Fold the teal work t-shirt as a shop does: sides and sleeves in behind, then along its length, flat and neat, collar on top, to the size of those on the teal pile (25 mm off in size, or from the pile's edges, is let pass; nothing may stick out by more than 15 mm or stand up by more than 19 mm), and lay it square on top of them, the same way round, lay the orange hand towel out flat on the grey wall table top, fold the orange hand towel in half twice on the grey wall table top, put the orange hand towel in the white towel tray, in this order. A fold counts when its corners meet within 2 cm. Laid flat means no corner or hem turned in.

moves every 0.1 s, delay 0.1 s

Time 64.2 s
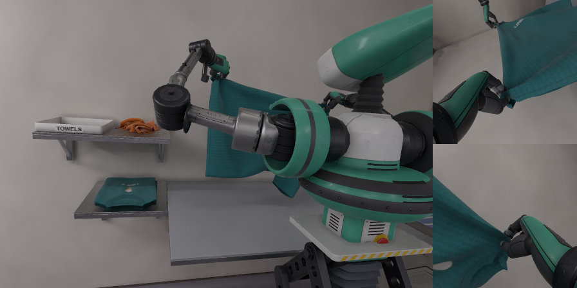C511 R637500553482562577486421560000t514544622i517559627m504558626r487550621l473551609e708537462 L497480521479536591403507475000t516455622i518441625m504442625r487447621l472446609e472511408

R495500528503500501500 L495500528504496489500
R494501530503500501500 L494499530504495488500
R493501530504500501500 L494500530504495488500
R493500529504501500500 L493500529504495488500
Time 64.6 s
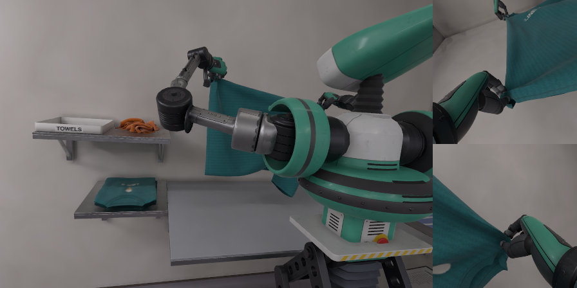C511 R635500564482559579487419557000t514544622i517559627m504558626r487550621l473551609e701541468 L494480532479534592407522470000t515455622i518441625m504442625r487447621l472446609e473512414

R494500528504501501500 L493501529504495488500e506501516
R494500528504500501500 L494500529504496488500e507501517
R494501528503500501500 L495500529504496488500e508502517
R495500528503500501500 L495500528504496489500
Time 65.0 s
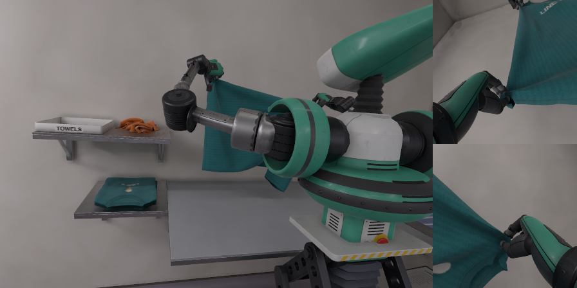C511 R632500576482555581488416554000t514544622i517559627m504558626r487550621l473551609e694543474 L491480544479533592414539466000t515455622i518441625m504442625r487447621l472446609e476512421

R495500528503500501500 L494501528504495489500
R495500527503500500500e483497512 L494500527504496489500
R495500527503500500500e483496511 L494501527503496489500
R495501526503500501500e482497511 L495502526503496490500
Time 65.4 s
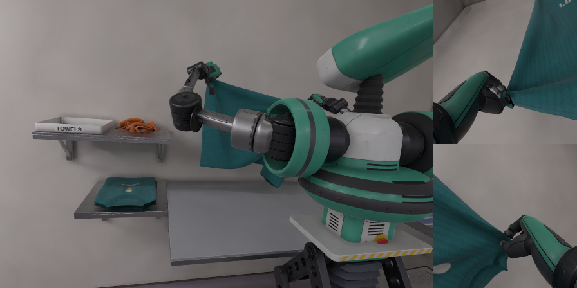C511 R629500588481552583488415551000t514544622i517559627m504558626r487550621l473551609e686543479 L489481556479532592424554464000t515455622i518441625m504442625r487447621l472446609e480514429

R495502526503501501500e481497511 L495503526503496490500
R495505525503501501500 L495507526502496490500
R495508525503500501500 L494509525502496490500
R496510524503500501500 L495513524502496490500
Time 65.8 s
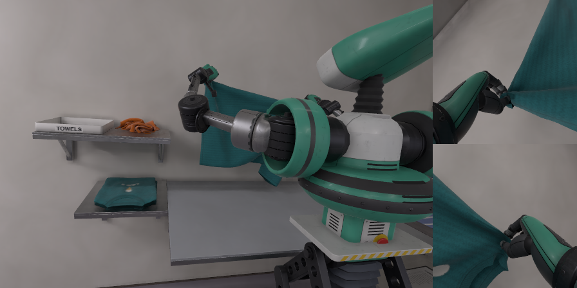C511 R627502599481549585489413548000t514544622i517559627m504558626r487550621l473551609e678541484 L486482567479531593434565463000t515455622i518441625m504442625r487447621l472446609e485515438

R496512522 L495513523503497491500
R496511518502500500500 L496512520502497493500
R497509515502500500500 L497511515501497494500
R498505510 L498506509501498496500
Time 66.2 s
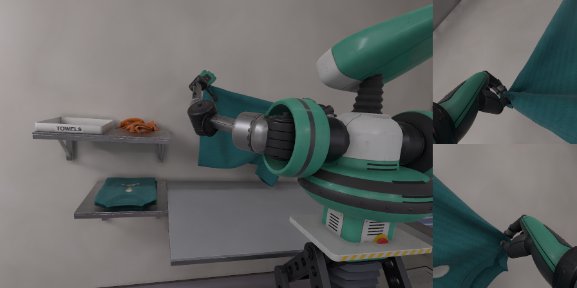C511 R625506608480547586490412546000t514544622i517559627m504558626r487550621l473551609e671541486 L484487576479531593444574462000t515455622i518441625m504442625r487448621l472446609e493519446

R499503505 L499504505501499497500
L499501502
hold
R501499500
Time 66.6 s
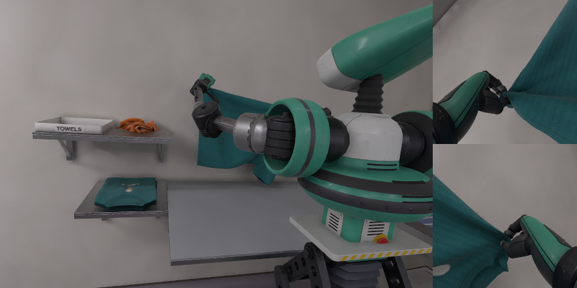C511 R624508611480546587490411545000t514544622i517559627m504558626r487550621l473551609e668541487 L484490579479531593448577462000t515455622i518441625m504442625r487447621l472446609e496520449

hold
R501501497 L500501497500500501500
R501503494 L500503494499500501500
R503507488499500500500 L501506488498501502500
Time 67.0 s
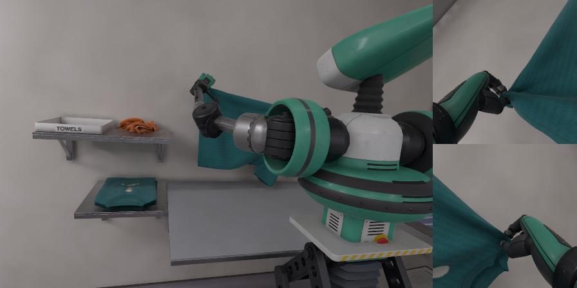C511 R624508611480546587490411545000t514544622i517559627m504558626r487550621l473551609e668541487 L484490579479531593448577462000t515455622i518441625m504442625r487447621l472446609e495520449

R504511483498500500500 L503509483497501503500
R505517477497500500500 L505515477496502504500e473498473
R506519474496500499500 L506519473495502505500e472497469
R507521471496500499500 L506521471494503505500e475498467
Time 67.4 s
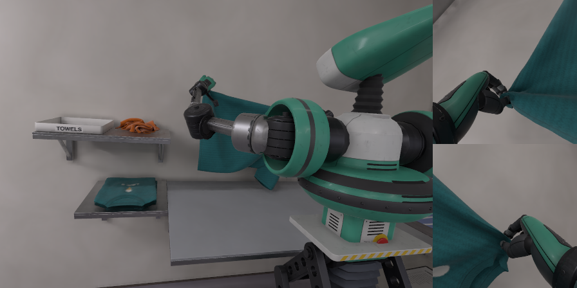C511 R625513605480548586490412547000t514544622i517559627m504558626r487550621l473551609e673547484 L485494573479534591445573460000t515455622i518441625m504442625r487448621l472446609e488521441

R506523470496500499500 L506523470493503505500e478497469
R506524471496500499500 L506523470493503505500e481496470
R506525471495500499500 L506525470493503505500e483496471
R507522471496500500500 L506523471493504505500e486496473
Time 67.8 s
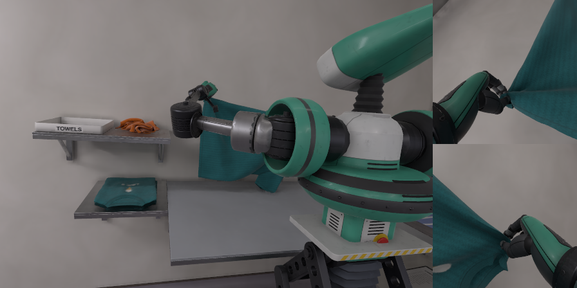C511 R628523594481553583488415551000t514544622i517559627m504558626r487550621l473551609e683554476 L487504561479541589438565455000t515455622i518441625m504442625r487448621l472446609e478520428

R507526471495500499500 L506525471492504504500
R507524472496500499500 L506523472493503504500
R506525472495500499500 L506524472493503504500
R506525472495500500500 L505525472492504504500
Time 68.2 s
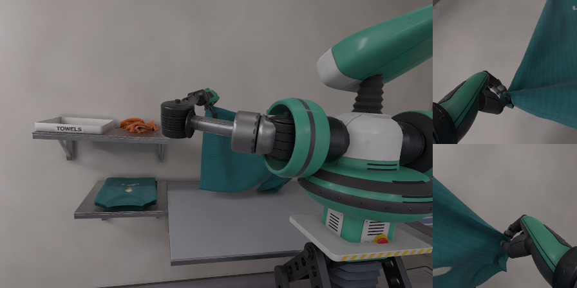C511 R631532582482557580487418556000t514544622i517559627m504558626r487550621l473551609e691558468 L490514550480548585433557453000t515455622i518441625m504442625r487448621l472446609e474519417

R506525472495500499500 L505526472492504504500
R506526472496500499500e519501477 L505526472492504504500
R506526472496500499500 L506526473491504504500
R507527473495500499500 L506526473491504504500
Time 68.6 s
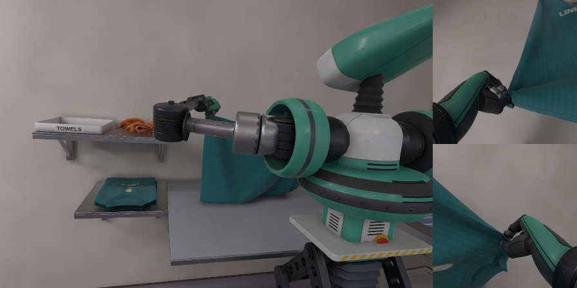C511 R633543571483562577486421560000t514544622i517559626m504558626r487550621l473551609e699561459 L493525539481555581428548451000t515455622i518441625m504442625r487448621l472446609e471520407

R507527473495500499500 L506526473492504504500
R506526474495500499500 L505526474492504504500
R505525474496500499500 L504525476492504504500
R505522478496500500500 L504522479493504503500
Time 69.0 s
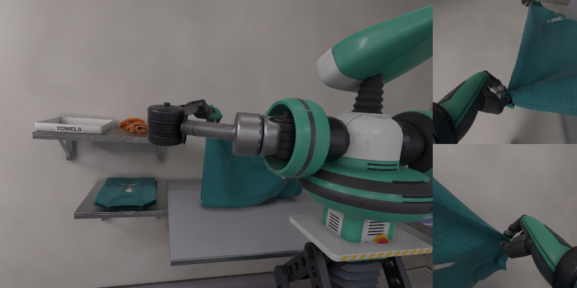C511 R636554560484567573485425565000t514543622i517559626m504558626r487550621l473551609e705561449 L495536528482563575423539450000t515455622i518441625m504442625r487448621l472446609e470522399

R504518483497500500500 L503518483494503502500
R503512489 L502512488496502501500
R502507493498501499500 L501507493497501500500
R501504496 L501503497
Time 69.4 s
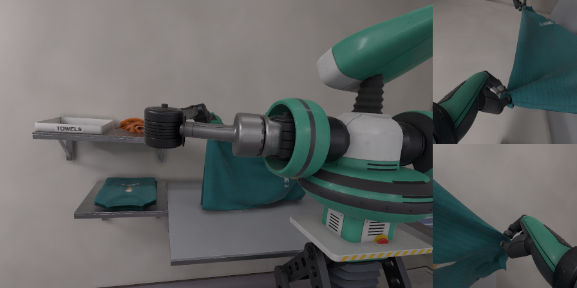C511 R637562552484569570485428568000t514543622i517559626m504558626r487550621l473551609e708561442 L497544520484569571419532450000t516455622i518441625m504442625r487448621l472446609e470522394

R500501499
hold
hold
hold
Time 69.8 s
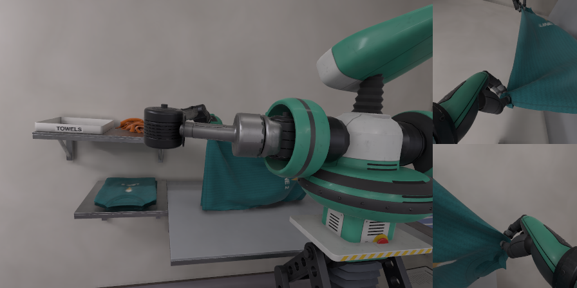C511 R638563552485570569485429569000t514543622i517559626m504558626r487550621l473551609e709561442 L497545520484570570419532450000t516455622i518441625m504442625r487448621l472446609e470522394

hold
hold
hold
hold
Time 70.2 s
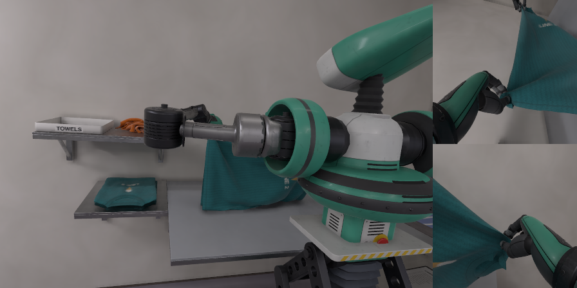C511 R638563552485571569485429569000t514543622i517559626m504558626r487550621l473551609e709561442 L497545520484570570419532450000t516455622i518441625m504442625r487448621l472446609e470522394

hold
hold
hold
hold
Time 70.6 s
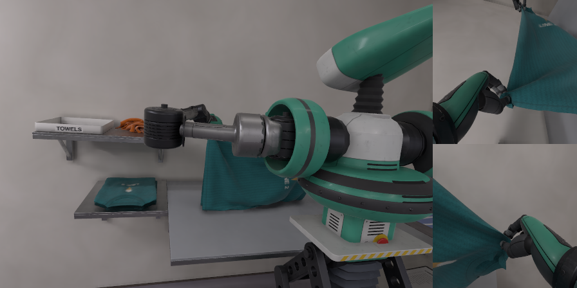C511 R638563552485571569485429569000t514543622i517559626m504558626r487550621l473551609e709561442 L497545520484570570419532450000t516455622i518441625m504442625r487448621l472446609e470522394

hold
hold
hold
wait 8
R501501497501499501500 L500501497500499499500
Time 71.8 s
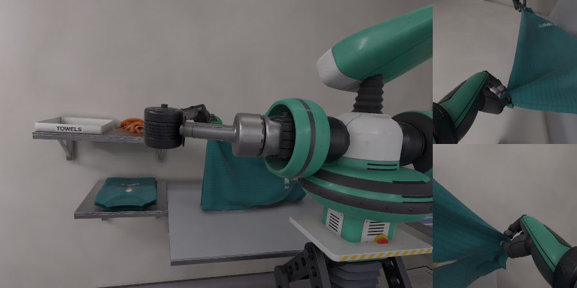C511 R638563552485571569485429569000t514543622i517559626m504558626r487550621l473551609e709561442 L497545520484570570419532450000t516455622i518441625m504442625r487448621l472446609e470522394

R501502494 L500503493500498499500
R503505488499499500500 L502506487498499499500
R504507483 L504508482497501500500
R506511476497500499500 L504511477496502501500
